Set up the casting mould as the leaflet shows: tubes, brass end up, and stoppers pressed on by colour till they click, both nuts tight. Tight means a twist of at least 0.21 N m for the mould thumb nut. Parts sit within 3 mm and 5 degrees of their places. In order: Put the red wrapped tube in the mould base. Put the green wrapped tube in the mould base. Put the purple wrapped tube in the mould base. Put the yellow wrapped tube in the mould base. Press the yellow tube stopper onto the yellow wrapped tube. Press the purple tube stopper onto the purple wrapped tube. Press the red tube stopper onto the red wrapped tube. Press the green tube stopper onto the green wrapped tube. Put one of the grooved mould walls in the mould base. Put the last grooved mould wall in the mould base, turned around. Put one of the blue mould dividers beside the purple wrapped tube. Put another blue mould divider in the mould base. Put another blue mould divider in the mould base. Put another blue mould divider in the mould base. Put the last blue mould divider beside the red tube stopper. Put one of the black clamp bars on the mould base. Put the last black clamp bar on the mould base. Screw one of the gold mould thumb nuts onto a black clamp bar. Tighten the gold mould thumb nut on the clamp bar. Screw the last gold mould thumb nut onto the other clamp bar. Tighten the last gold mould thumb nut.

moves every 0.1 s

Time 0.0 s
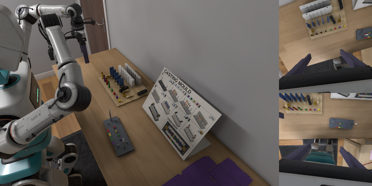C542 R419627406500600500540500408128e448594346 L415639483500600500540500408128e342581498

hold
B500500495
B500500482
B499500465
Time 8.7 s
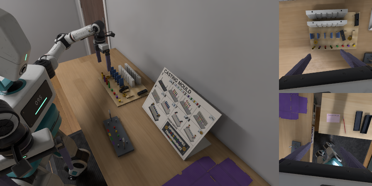C542 R432633300500600500415500447128e387599251 L438665499500600500560500420128e372630516

hold
L500507500500500500460
L500517500500500501460
L500529500500499501460
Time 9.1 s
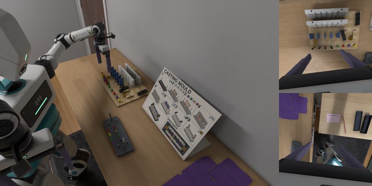C542 R432633300500600500415500447128e387599251 L438669499500600500560500420128e371630516

L500537500
L500531500500500499460
L500520500500500499460
L500510500500500500460
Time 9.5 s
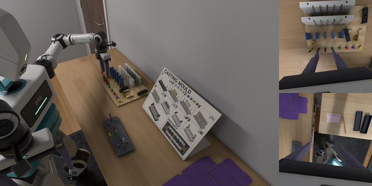C542 R432633300500600500415500447128e387599251 L438682499500600500561500420048e367629516

hold
hold
hold
L500506500e498503501
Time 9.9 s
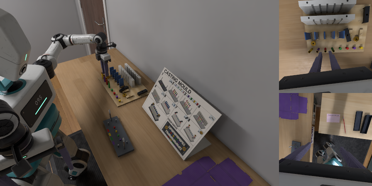C542 R432633300500600500415500447128e387599251 L438683499499600500560500420029e367629516

L500514501501500499500e496503500
L500521501
L500525500
L500523500
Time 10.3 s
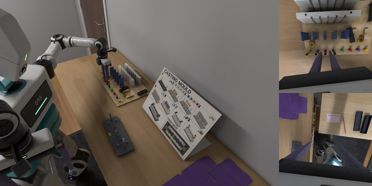C542 R432633300500600500415500447128e387599251 L438692499500600501560501420029e365630516

L500517500500500500471
L500509500
hold
hold
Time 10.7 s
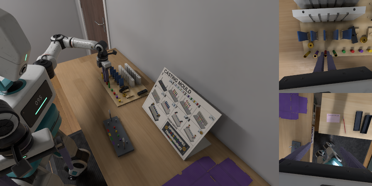C542 R432633300500600500415500447128e387599251 L438696500500600501560501420012e365630516

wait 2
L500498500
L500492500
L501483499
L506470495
